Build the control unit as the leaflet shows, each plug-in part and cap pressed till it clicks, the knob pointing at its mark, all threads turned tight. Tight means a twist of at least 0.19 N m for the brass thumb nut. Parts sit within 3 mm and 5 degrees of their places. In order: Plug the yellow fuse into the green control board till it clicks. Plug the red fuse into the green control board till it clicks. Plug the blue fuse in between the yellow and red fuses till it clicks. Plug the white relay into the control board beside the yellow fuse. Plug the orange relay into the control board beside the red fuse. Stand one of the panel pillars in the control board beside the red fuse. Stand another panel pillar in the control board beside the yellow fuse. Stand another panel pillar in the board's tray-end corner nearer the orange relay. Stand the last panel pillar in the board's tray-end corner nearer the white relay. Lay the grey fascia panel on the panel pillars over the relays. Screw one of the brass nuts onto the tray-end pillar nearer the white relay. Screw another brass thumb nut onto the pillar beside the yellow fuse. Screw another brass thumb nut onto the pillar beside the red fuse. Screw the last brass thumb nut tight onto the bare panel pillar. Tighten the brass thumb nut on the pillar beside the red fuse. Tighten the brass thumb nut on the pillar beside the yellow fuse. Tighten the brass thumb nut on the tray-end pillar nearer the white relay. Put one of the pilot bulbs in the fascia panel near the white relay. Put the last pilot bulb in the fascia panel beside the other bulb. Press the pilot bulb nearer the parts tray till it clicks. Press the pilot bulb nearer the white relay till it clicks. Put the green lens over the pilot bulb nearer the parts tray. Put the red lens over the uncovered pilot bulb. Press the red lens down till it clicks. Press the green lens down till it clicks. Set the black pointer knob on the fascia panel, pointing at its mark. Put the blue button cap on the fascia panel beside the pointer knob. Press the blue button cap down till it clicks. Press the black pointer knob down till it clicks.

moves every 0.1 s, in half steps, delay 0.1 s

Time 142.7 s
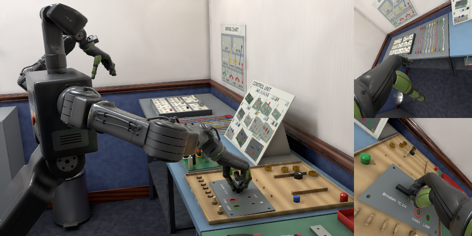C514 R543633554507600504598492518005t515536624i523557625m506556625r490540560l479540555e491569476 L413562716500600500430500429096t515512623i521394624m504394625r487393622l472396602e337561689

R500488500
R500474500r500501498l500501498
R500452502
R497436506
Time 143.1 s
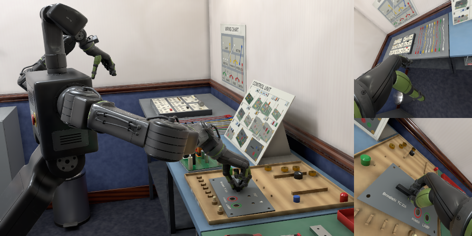C514 R543631554507600504598492518005t515536624i523557625m506556625r490541558l479540553e491568476 L413562716500600500430500429096t515512623i521394624m504394625r487393622l472396602e337561689

R494430523r499501499l500501499
R489434543500498502500
R484444564498496502500e536480544
R478454580498496502500
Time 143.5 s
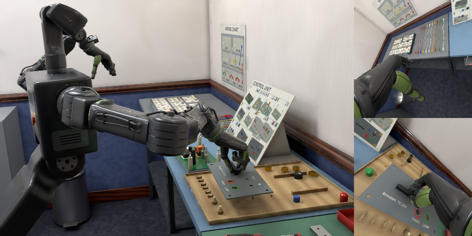C514 R542617559507600504598492518005t515536624i523557625m506556625r490542556l478542551e493565478 L413562716500600500430500429096t515512623i521394624m504394625r487393622l472396602e337561689

R474462589500496502500
R476468591500496502500
R476472593500496502500
R474474593500494502500
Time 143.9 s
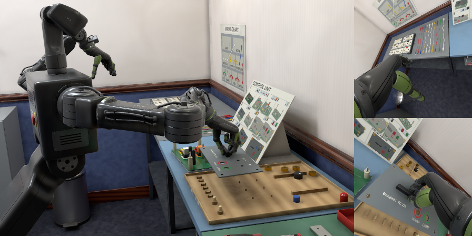C514 R536609577505600503598494521005t515536624i523557625m506556625r490542556l478542551e503563493 L413562716500600500430500429096t515512623i521394624m504394625r487393622l472396602e337561689

R474478593e527490589
R474482593500496502500t506545471m499477485r500501499e522486596
R473488595500496502500e516490597
R471494595500494502500 Le500500500
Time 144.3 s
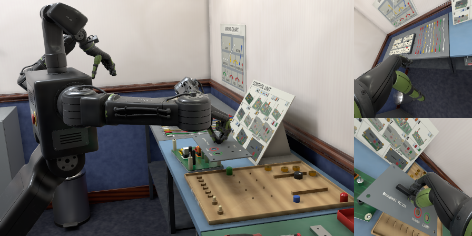C514 R531605598503600503597496525005t515536624i523557625m506556625r490542556l478542551e509561513 L413562716500600500430500429096t515512623i521394624m504394625r487393622l472396602e337561689

R474492593500494500500
R474496591500496500500
R476508581502496502500
R480514566
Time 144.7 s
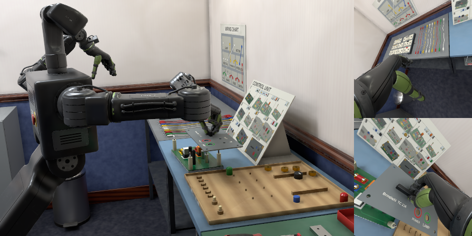C514 R525604619502600502596498528005t515536624i523557625m506556625r490543556l478542551e510560534 L413562716500600500430500429096t515512623i521394624m504394625r487393622l472396602e337561689

R488518537500498500500
R494520513
R498512498
hold
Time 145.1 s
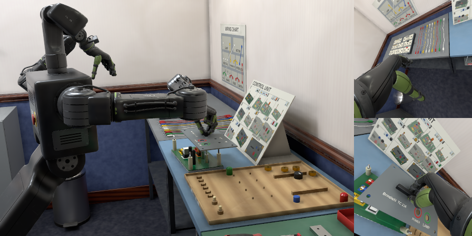C514 R522608629501600502595498530005t515536624i523557625m506556625r490543556l478542551e508563543 L413562716500600500430499429096t515512623i521394624m504394625r487393622l472396602e337561689

hold
hold
hold
hold
